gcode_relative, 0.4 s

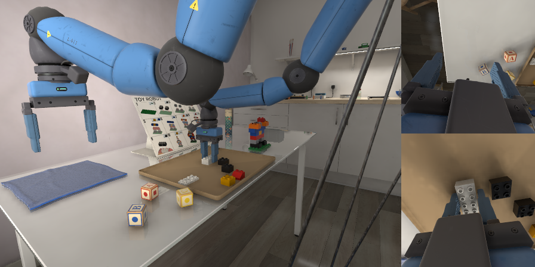R 548 -113 23, 0 0 -100, -99 -14 0, 36. L 509 373 183, 0 0 -100, 0 -100 0, 94. Base. Camera -17 484 276, 70 -69 -19, -70 -71 -3

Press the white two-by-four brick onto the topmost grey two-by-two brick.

T1 G91 G1 X0.1 Y0.0 Z5.3 A0.0 B0.0 C0.0 S1.3
